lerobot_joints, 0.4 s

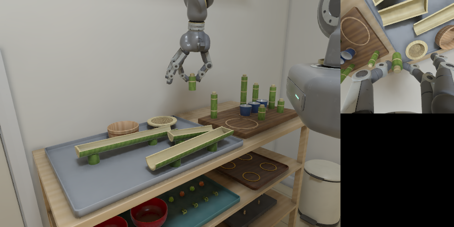R joints 56 23 17 112 -27 40 -63, 465 -374 233, 13 -18 -98, 90 43 4, 24, tips 0 -25 175, 30 95 176, 0 22 177, -30 95 176. Torso joints 844. Base. Camera 240 514 355, 33 -90 -29, -94 -33 -4
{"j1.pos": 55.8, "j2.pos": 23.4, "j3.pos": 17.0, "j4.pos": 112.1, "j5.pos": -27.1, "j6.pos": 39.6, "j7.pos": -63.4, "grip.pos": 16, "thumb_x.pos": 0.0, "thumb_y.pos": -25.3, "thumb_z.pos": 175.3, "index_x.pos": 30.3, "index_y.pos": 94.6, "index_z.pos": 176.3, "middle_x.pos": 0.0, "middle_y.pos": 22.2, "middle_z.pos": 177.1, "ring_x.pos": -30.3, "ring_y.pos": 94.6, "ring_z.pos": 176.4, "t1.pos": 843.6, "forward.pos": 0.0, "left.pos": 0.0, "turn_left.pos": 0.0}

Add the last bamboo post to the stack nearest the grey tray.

{"j1.pos": 65.3, "j2.pos": 26.9, "j3.pos": 16.7, "j4.pos": 107.0, "j5.pos": -25.2, "j6.pos": 40.6, "j7.pos": -76.1, "grip.pos": 6, "thumb_x.pos": 0.0, "thumb_y.pos": -15.7, "thumb_z.pos": 172.3, "index_x.pos": 30.3, "index_y.pos": 94.5, "index_z.pos": 176.4, "middle_x.pos": 0.0, "middle_y.pos": 7.2, "middle_z.pos": 172.0, "ring_x.pos": -30.3, "ring_y.pos": 94.5, "ring_z.pos": 176.4, "t1.pos": 843.6, "forward.pos": 0.0, "left.pos": -0.1, "turn_left.pos": 0.0}
